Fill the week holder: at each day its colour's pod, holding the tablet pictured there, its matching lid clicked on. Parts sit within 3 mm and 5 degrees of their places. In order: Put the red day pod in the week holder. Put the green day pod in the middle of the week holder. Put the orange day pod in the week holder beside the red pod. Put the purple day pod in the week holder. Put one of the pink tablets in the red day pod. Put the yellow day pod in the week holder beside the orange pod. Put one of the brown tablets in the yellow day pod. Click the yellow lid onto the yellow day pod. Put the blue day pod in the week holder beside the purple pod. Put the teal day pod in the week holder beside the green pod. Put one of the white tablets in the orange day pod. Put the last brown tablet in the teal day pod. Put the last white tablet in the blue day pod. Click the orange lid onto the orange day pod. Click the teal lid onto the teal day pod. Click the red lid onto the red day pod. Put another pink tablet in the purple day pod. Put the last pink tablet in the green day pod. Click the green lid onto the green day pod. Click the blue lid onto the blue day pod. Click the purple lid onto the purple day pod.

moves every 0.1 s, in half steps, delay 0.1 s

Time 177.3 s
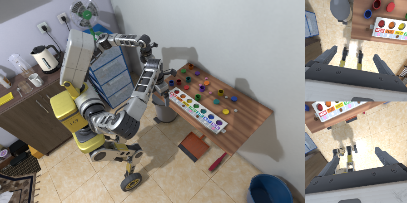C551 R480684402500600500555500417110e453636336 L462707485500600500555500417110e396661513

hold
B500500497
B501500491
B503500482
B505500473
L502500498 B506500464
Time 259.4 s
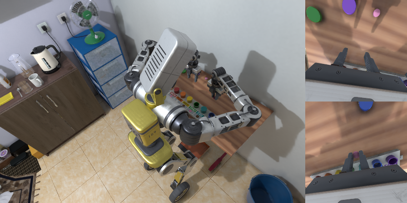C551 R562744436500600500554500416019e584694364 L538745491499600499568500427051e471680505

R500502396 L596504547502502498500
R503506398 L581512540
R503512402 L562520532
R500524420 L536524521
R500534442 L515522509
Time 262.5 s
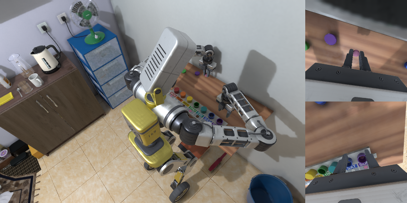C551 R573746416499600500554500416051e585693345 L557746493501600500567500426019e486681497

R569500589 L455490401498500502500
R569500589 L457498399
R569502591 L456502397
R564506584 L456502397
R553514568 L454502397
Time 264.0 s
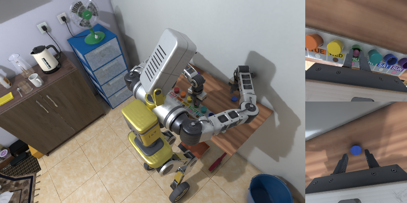C551 R597750446500600500554500416051e580694376 L533752438500600500567500426019e490682494

hold
L500500500500500500504
hold
hold
hold
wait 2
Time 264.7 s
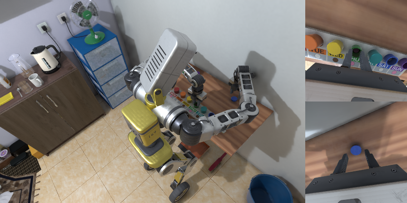C551 R597750446500600500554500416051e580694376 L533752438500600500567500426023e490682494

hold
L500486500500500500528
L500468502
L500444504
L497432514
L492448551
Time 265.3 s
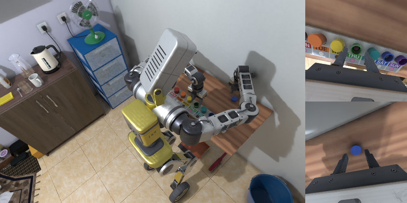C551 R597750446500600500554500416051e580694376 L533743439500600500567500426051e488676495

L486474589
L486492609
L484498611
L484500609502498500500
L484502609e433498523
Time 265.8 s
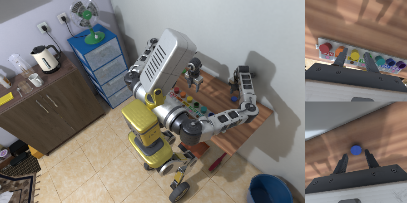C551 R597750446500600500554500416051e580694376 L529738464500600499567500426051e468675506

L484502611e437498519
L486500609e445502514
L484500609e455502509
L484500609
L486500609
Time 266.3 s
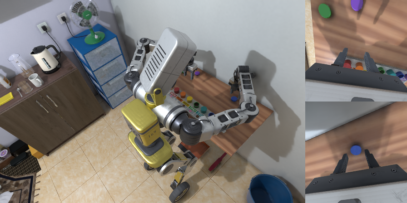C551 R597750446500600500554500416051e580693376 L525738495500600500568500427051e454676509

L486502609500498500500
L484510607
L485522599
L489542573
L495554544
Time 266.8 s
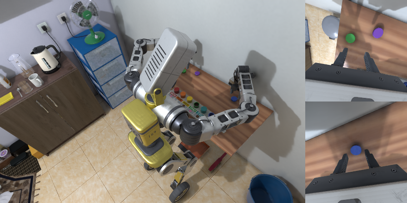C551 R597750446500600500554500416051e580693376 L521742523500600499569499427051e451679510

L497544520
L500528506
hold
L502504498
hold
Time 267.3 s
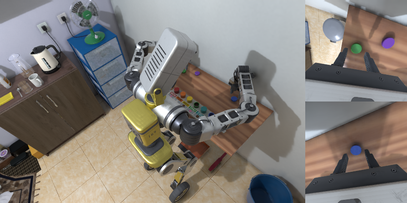C551 R597750446500600500554500416051e580693376 L521750527500600500569500427051e452682510

L500500500
L500502500
L500520500
L502538500
L502540500
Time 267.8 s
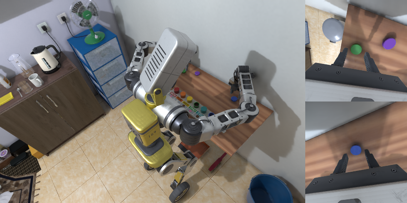C551 R597750446500600500554500416051e580693376 L521753527500600500569500427051e452683510

L500532500
L498522500
L500512500
hold
hold
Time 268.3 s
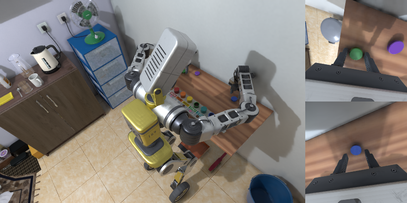C551 R597750446500600500554500416051e580693376 L521760527500600500569500427051e453686509

hold
L500498500500500500478
hold
L500500500
hold
L500494500
L500480500
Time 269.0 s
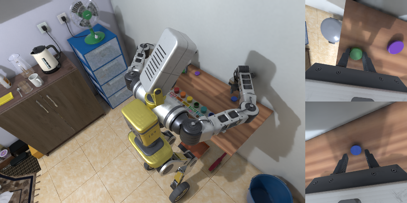C551 R597750446500600500554500416051e580693376 L521759527500600500569500427037e453686509

L500458496e494476502
L501440488
L505436464
L509450431
L514468411
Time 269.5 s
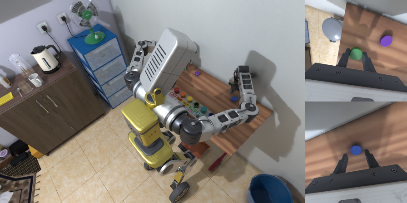C551 R597750446500600500554500416051e580693376 L522746521500600500569500427037e451680510

L515486401
L515498397
L515500397
L515500397e538492493
L514500395
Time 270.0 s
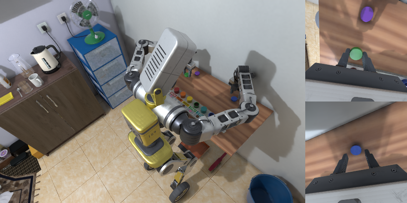C551 R597750446500600500554500416051e580693376 L525743494500600500569500427037e457678509

L514500395
L515502397
L515500397
L515500397
L515500397
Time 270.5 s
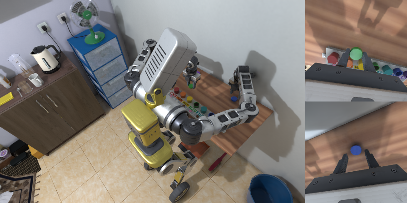C551 R597750446500600500554500416051e580693376 L529744468500600500569500427037e468678506

L517502397
L513506407e566500463
L510514423e554502466
L506518447
L504518474
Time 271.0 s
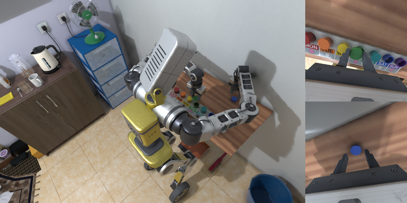C551 R597750446500600500554500416051e580694376 L533746440500600500569500427037e488679495

L501514490
hold
hold
hold
R500520500 L502508502
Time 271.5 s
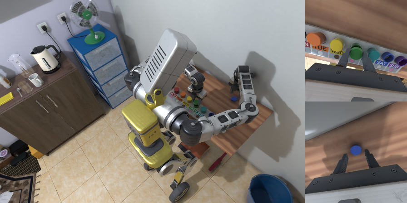C551 R597750446500600500554500416051e580694376 L533748438500600500569500427037e489680494

R500540500 L502516502
R500542502 L502520500
R500532502 L500520500
R500522500 L500524500
R500510500 L500528500
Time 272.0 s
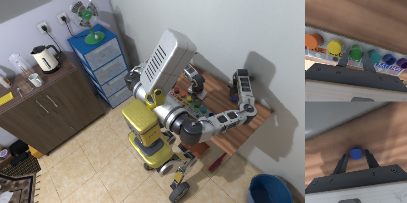C551 R597759446500600500554500416051e579698377 L533752438500600500569500427037e490683494

R500504500 L500532500
hold
L500518500
L500504500
L500502500
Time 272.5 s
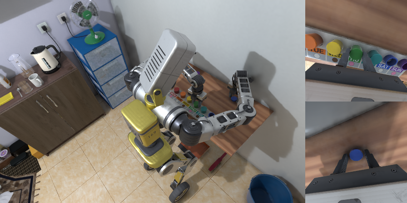C551 R596760446500600500554500416051e579698377 L533753438500600500569500427037e490683494

L500500500
hold
hold
R500500500500500500478 L500500500500500500514
hold
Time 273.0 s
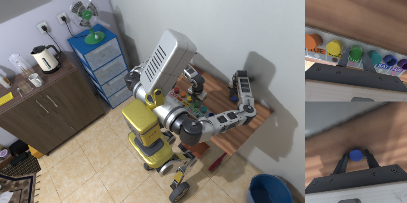C551 R597759446500600500554500416049e579698377 L533753438500600500569500427037e490683494

hold
hold
R500498500 L500498500
R500488500 L500486500
R500472498 L500472502
R494450494 L501456514
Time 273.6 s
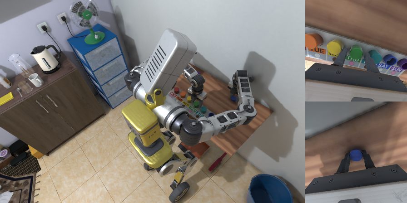C551 R597758446500600500554500416037e579697376 L533750438500600500569500427051e489681494

R483436489 L504448532
R460440471 L511462563500498500500
R436456452 L515484591
R424478443 L516496603
R419494440 L518500605
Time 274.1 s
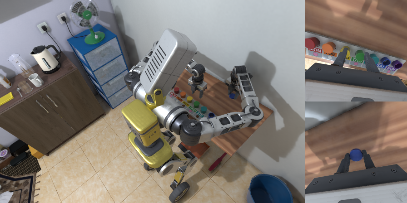C551 R586744439500600500554500416037e584692365 L536742454500600500569500428051e479677501

R417500438 L518502605500498500500
R415502438 L516500605
R415504438 L516500607e479494510
R417506440 L516500605502498500500
R430512449 L518500605
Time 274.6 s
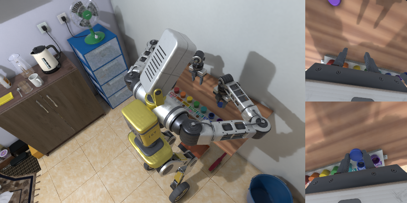C551 R563743422500600500554500416037e585694352 L540741483500600499570499429051e471677504

R445518460 L516502605
R466522476 L518504605
R485520489 L517512599
R496512496 L514526579
L510538553502498500500
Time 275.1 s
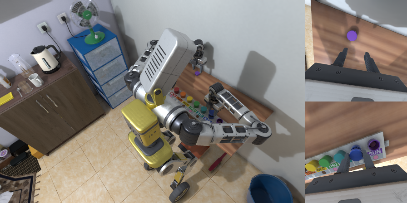C551 R553748414500600500554500416037e585697350 L545743511500600499571500429051e474681503

L506534528
L503526510
hold
hold
hold
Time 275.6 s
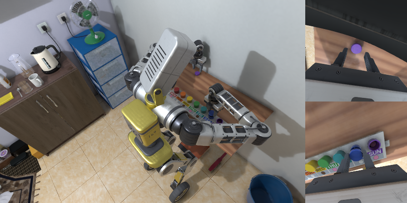C551 R553748414500600500554500416037e585697350 L546750517500600500571500430051e476684502

L500500500
L500504500
R500508500 L500520500
R500516500 L502538500
R500520500 L502542500
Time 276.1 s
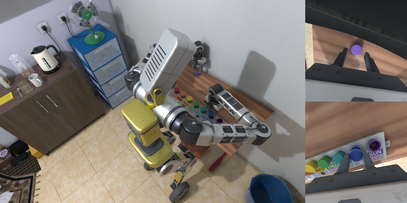C551 R553750414500600500554500416037e585698350 L546754517500600500571500430051e477686502

R500520500 L500534500
R500524500 L500520500
R500528500 L500512500
R500532500
hold
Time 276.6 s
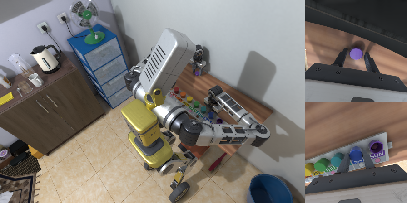C551 R553753414500600500554500416038e584699349 L546759517500600501571500430051e477688501

R500518500
R498504500
R498500502
hold
R500500500
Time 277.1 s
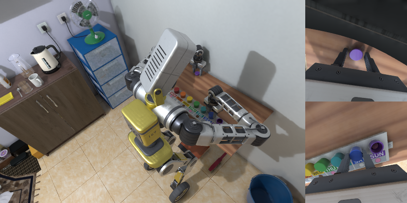C551 R553753415500600500554500416037e584699350 L546760517500600500571500430051e477689501

hold
R500500500500500500514 L500500500500500500478
hold
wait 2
R500498500 L500498500
R500488500 L500486500
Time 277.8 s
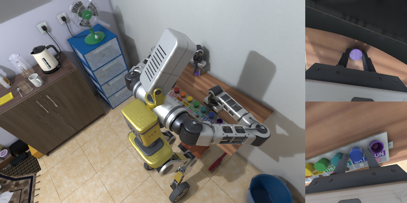C551 R553753415500600500554500416051e584699350 L546759517500600500571500430037e477688501

R502472500 L500470498500500500490
R504452496 L501450490
R511440487 L504436476
R528440470 L508440445
R547450452 L512458417
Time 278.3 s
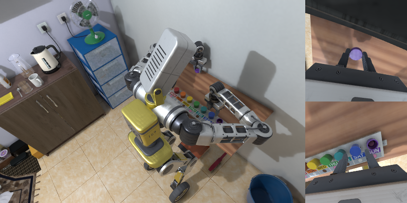C551 R555741413500600500554500416051e586693346 L547747513500600501571500430037e476682503

R560470440 L515478403
R567490433 L517494397
R567498431 L516500395498500500500e525494486
R567500431 L516500395e533492482
R569500431 L516500395
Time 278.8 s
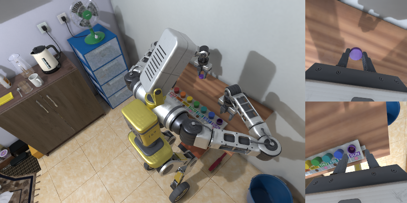C551 R572735395500600500554500416051e581688322 L551743486500600500571500430037e482679499

R569502433 L516502395
R567502433 L516500395
R565500433 L516500395
R558500442 L516500395
R547504452 L516500395
